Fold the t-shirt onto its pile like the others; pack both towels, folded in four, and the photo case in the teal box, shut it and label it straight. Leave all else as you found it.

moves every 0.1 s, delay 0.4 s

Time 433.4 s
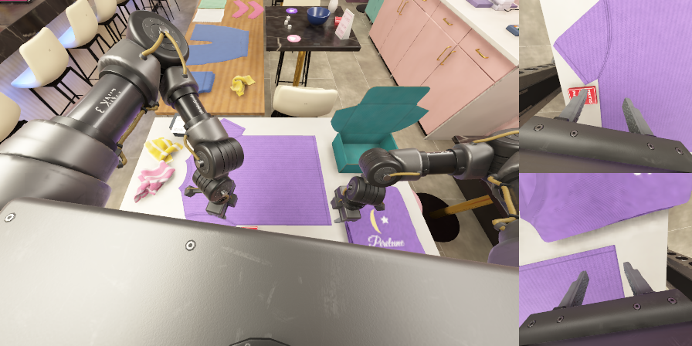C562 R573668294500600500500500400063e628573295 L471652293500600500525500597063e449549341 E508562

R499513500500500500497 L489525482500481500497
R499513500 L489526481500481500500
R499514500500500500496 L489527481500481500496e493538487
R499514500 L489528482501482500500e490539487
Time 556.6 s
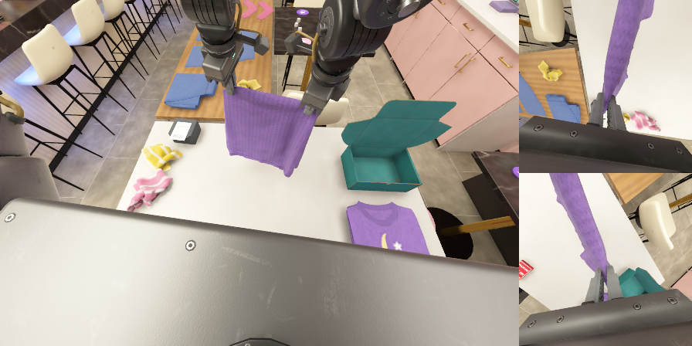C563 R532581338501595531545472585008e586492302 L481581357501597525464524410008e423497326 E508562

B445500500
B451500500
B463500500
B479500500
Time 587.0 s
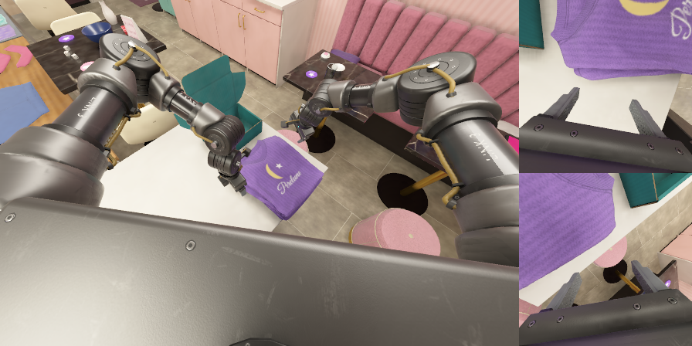C562 R541656385492591541458460581090e582555322 L477658319502600509561506421090e431557342 E508562

Re502501500 Le500500501
Re503502500 L500499500e500501501
Re503502500 Le500500501
Re504503500 Le500502500
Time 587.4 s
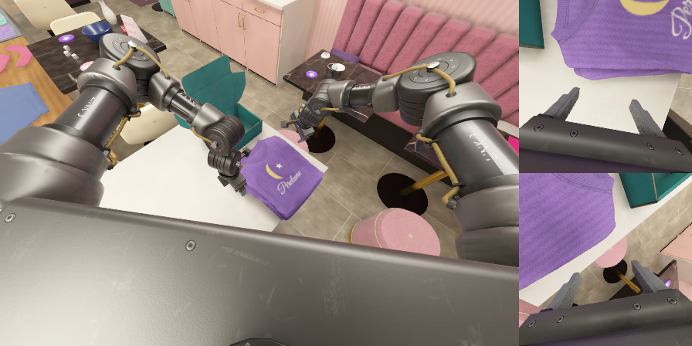C562 R542656385492591541458460581090e582555321 L477657319502600508561505421090e432557342 E508562

Re504504499 Le500502500
Re504505499 Le499502499
Re504505499 Le499500499
Re504505499 Le498501499
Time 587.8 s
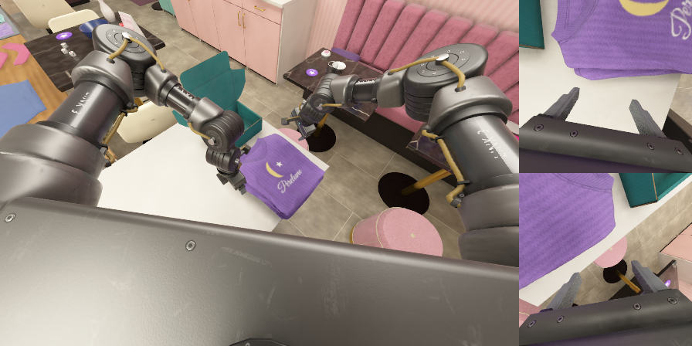C562 R542651385492591541458460581090e583552322 L477653319502600508561505421090e432553342 E508562

Re503505499 L500500500e499501499
Re502505499 Le499501499
R500501500e502506498 L500501500e499502498
Re502504498 Le498501498
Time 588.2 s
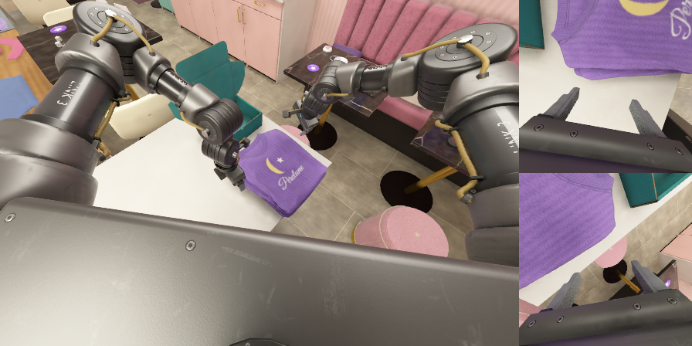C562 R542642385492591541458460581090e585545321 L477644319502600509561505421090e431544342 E508562

hold
L500500500
hold
hold
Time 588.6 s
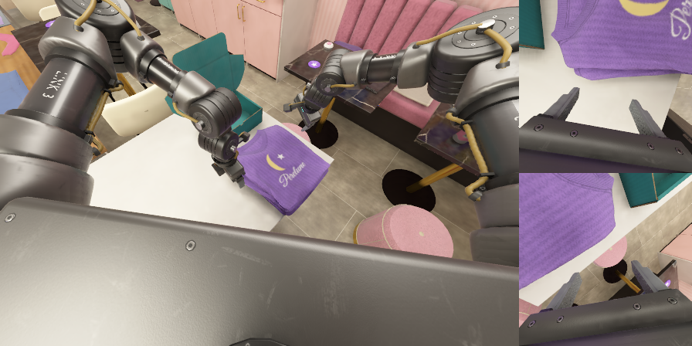C562 R542635386492591541458459581090e586540321 L477637319502600509561505421090e431538341 E508562

hold
R500501500
hold
R500501500500500500497 L500501499500500500497
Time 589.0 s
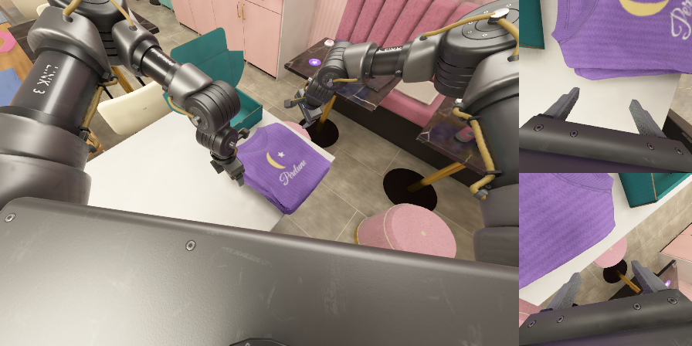C562 R542632386492591541458460581090e586538320 L477634319502600509561506421090e431536341 E508562

R499506501498498495500 L499505500499499500500
R498513504495496489500 L497511500498497500500
R497517506493495485500 L496514501497496500500
R496517506493495484496 L495516501496497500495
